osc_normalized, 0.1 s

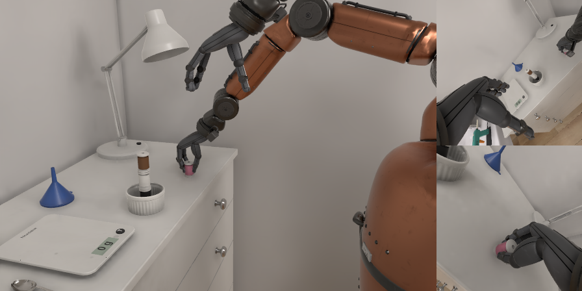R 650 -241 824, 0 -1 -100, 100 0 0, 11, tips 12 27 104, 18 51 106, 3 50 106, -11 44 102. L 475 38 1109, 0 0 -100, -100 0 0, 81, tips 13 10 103, 18 -89 104, 3 -89 105, -11 -90 102. Camera 264 737 1230, 28 -91 -31, -96 -29 -1

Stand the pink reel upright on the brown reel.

[0.000, 0.006, 0.027, 0.000, 0.000, 0.000, 1.00, 0.000, 0.000, 0.000, 0.000, 0.000, 0.000, 0.000, 0.000, 0.000, 0.000, 0.000, 0.000, 0.000, 0.000, 0.000, 0.000, 0.000, 0.000, -1.00, 0.000, 0.000, 0.000, 0.000, 0.000, 0.000, 0.000, 0.000, 0.000, 0.000, 0.000, 0.000]
